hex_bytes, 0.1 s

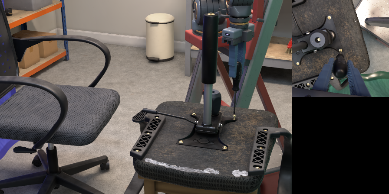R 308 626 1602, 0 100 -1, 70 1 72, 33. Camera 1443, -1 41 91, 100 2 0

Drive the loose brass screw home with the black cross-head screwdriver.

8068018007FE800549D1C
